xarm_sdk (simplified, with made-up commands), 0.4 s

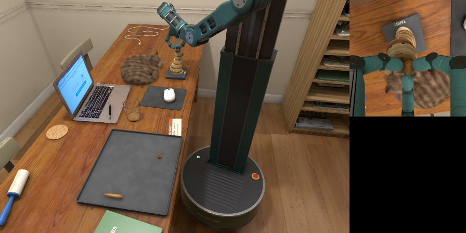R -243 -416 173, 0 -1 -100, 85 -52 0, 19, tips 0 -17 136, 15 9 137, -16 9 136. Base. Camera 946 138 827, -67 -33 -67, -42 91 -2
arm.set_servo_cartesian([-242.5, -416.2, 173.3, 179.9, 0.5, 58.7])
arm.set_gripper_position(107)
arm.move_thumb(0.0, -17.2, 135.8)
arm.move_index(15.2, 8.8, 136.6)
arm.move_middle(-15.6, 9.0, 136.0)
base.move(0.0, 0.0, 0.0)

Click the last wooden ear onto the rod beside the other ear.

arm.set_servo_cartesian([-227.3, -420.4, 205.2, 180.2, 0.8, 60.7])
arm.set_gripper_position(123)
arm.move_thumb(0.0, -18.4, 135.8)
arm.move_index(16.9, 10.0, 136.6)
arm.move_middle(-16.3, 9.7, 136.0)
